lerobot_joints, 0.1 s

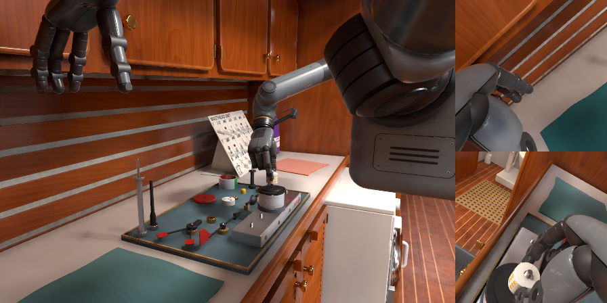R joints 80 92 -91 125 134 -57 -59, 390 -203 147, -22 -2 -98, -6 100 -1, 13, tips 17 26 123, 25 67 124, 6 45 63, -14 42 57. L joints 61 138 -39 141 114 -54 35, 428 334 397, 0 0 -100, -100 0 0, 96, tips 17 13 122, 29 -106 123, 6 -107 125, -18 -107 121. Torso joints 763. Base. Camera 48 630 390, 49 -85 -20, -87 -50 -1
{"right_j1.pos": 80.4, "right_j2.pos": 91.9, "right_j3.pos": -90.8, "right_j4.pos": 125.4, "right_j5.pos": 134.1, "right_j6.pos": -56.7, "right_j7.pos": -59.4, "right_grip.pos": 14, "right_thumb_x.pos": 16.7, "right_thumb_y.pos": 26.4, "right_thumb_z.pos": 123.5, "right_index_x.pos": 25.3, "right_index_y.pos": 67.1, "right_index_z.pos": 124.4, "right_middle_x.pos": 5.6, "right_middle_y.pos": 45.1, "right_middle_z.pos": 63.0, "right_ring_x.pos": -13.5, "right_ring_y.pos": 42.4, "right_ring_z.pos": 56.8, "left_j1.pos": 61.3, "left_j2.pos": 138.2, "left_j3.pos": -39.2, "left_j4.pos": 141.2, "left_j5.pos": 113.9, "left_j6.pos": -53.7, "left_j7.pos": 35.0, "left_grip.pos": 100, "left_thumb_x.pos": 16.9, "left_thumb_y.pos": 12.6, "left_thumb_z.pos": 122.0, "left_index_x.pos": 29.1, "left_index_y.pos": -106.0, "left_index_z.pos": 123.5, "left_middle_x.pos": 5.6, "left_middle_y.pos": -106.9, "left_middle_z.pos": 124.6, "left_ring_x.pos": -18.0, "left_ring_y.pos": -107.0, "left_ring_z.pos": 121.0, "t1.pos": 762.9, "forward.pos": 0.0, "left.pos": 0.0, "turn_left.pos": 0.0}

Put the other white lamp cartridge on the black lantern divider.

{"right_j1.pos": 78.7, "right_j2.pos": 90.7, "right_j3.pos": -91.4, "right_j4.pos": 124.9, "right_j5.pos": 132.7, "right_j6.pos": -55.0, "right_j7.pos": -60.1, "right_grip.pos": 0, "right_thumb_x.pos": 20.4, "right_thumb_y.pos": 40.9, "right_thumb_z.pos": 120.1, "right_index_x.pos": 24.4, "right_index_y.pos": 52.9, "right_index_z.pos": 120.3, "right_middle_x.pos": 5.6, "right_middle_y.pos": 45.1, "right_middle_z.pos": 63.0, "right_ring_x.pos": -13.4, "right_ring_y.pos": 42.0, "right_ring_z.pos": 57.1, "left_j1.pos": 61.4, "left_j2.pos": 138.4, "left_j3.pos": -39.3, "left_j4.pos": 141.2, "left_j5.pos": 114.0, "left_j6.pos": -53.6, "left_j7.pos": 34.9, "left_grip.pos": 100, "left_thumb_x.pos": 16.9, "left_thumb_y.pos": 12.6, "left_thumb_z.pos": 122.0, "left_index_x.pos": 29.1, "left_index_y.pos": -106.0, "left_index_z.pos": 123.5, "left_middle_x.pos": 5.6, "left_middle_y.pos": -106.9, "left_middle_z.pos": 124.6, "left_ring_x.pos": -18.0, "left_ring_y.pos": -107.0, "left_ring_z.pos": 121.0, "t1.pos": 762.9, "forward.pos": 0.1, "left.pos": 0.0, "turn_left.pos": 0.0}
